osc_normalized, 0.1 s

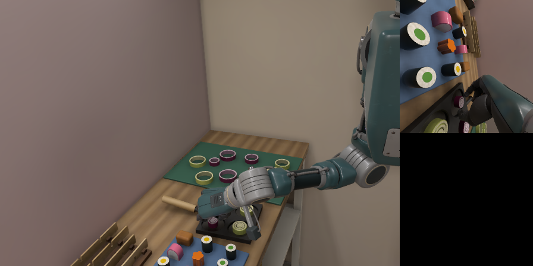R 452 -53 34, 25 -52 -82, 91 42 2, 18, tips 15 23 125, 16 70 126, 6 43 74, -10 40 65, -21 39 59. Base. Camera 149 622 660, 38 -82 -43, -92 -38 -9

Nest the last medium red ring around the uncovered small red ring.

[0.015, -0.042, 0.038, 0.022, -0.004, -0.032, 0.55, -0.001, -0.021, 0.000, -0.006, 0.026, 0.000, 0.000, 0.000, 0.000, 0.000, 0.000, 0.000, 0.000, 0.000, 0.000, 0.000, 0.000, 0.000]
